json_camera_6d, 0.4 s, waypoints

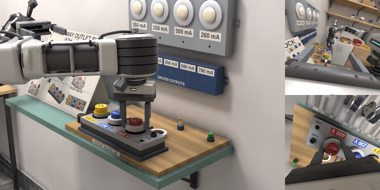R -20 79 1142, 1 95 30, -98 -5 19, 55. L -317 -208 1365, 69 28 -67, -73 20 -66, 110. Camera 506, 0 -95 -30
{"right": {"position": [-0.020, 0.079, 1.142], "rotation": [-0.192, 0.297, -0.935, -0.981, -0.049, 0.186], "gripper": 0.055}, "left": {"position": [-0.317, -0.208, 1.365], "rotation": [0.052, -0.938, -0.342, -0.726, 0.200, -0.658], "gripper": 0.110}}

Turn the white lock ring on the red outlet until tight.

{"right": {"position": [-0.019, 0.079, 1.142], "rotation": [-0.319, 0.288, -0.903, -0.948, -0.088, 0.307], "gripper": 0.045}, "left": {"position": [-0.316, -0.207, 1.364], "rotation": [0.052, -0.938, -0.342, -0.725, 0.200, -0.659], "gripper": 0.110}}
